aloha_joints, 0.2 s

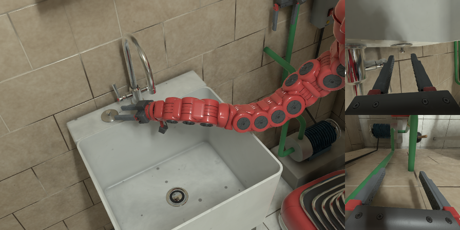R joints 32 36 -36 4 17 -37 46, 592 53 394, 0 0 -100, 0 100 0, 80. L joints 51 15 17 15 56 -16 -32, 468 829 351, 68 64 -36, -68 73 -1, 39. Torso joints 596. Camera -538 962 1342, 66 -21 -72, -39 -92 -9
[0.892, 0.266, 0.292, 0.265, 0.977, -0.277, -0.553, 0.49, 0.558, 0.621, -0.629, 0.072, 0.298, -0.646, 0.796, 1.00, 0.596]

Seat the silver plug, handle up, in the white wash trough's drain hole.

[0.891, 0.271, 0.284, 0.257, 0.975, -0.272, -0.574, 0.49, 0.557, 0.621, -0.629, 0.072, 0.298, -0.645, 0.796, 1.00, 0.596]
